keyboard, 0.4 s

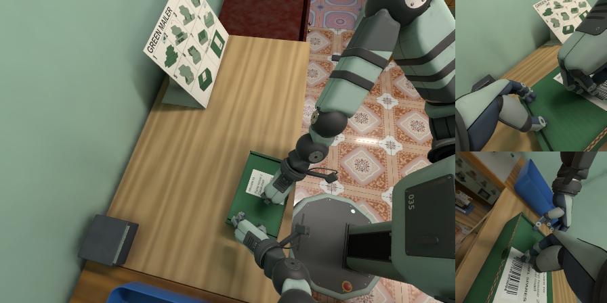R 87 626 124, -10 99 4, -65 -4 -76, 0, tips 10 40 102, 17 35 103, 4 42 105, -11 42 102. L 20 622 56, 9 93 36, 90 8 -44, 40, tips 12 -13 105, 20 -66 105, 6 -65 105, -8 -34 55. Base. Camera 1510, -7 92 40, 100 7 0

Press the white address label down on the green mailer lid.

R> a44 w16 thumb -2 -5 7 index 0 4 3 L> z2
